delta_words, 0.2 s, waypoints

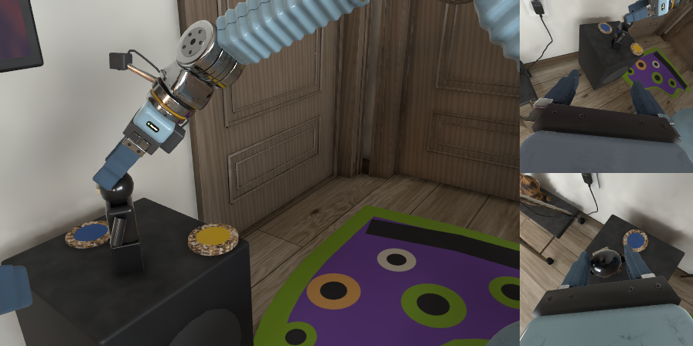R -226 248 599, -71 71 -5, -8 0 100, 62. L -224 196 232, -11 55 83, 96 -15 23, 94. Camera 795, -1 40 92, 100 3 0

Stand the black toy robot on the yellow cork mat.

R right 0 tipaway 0 close 40 L right 1 tipaway 0
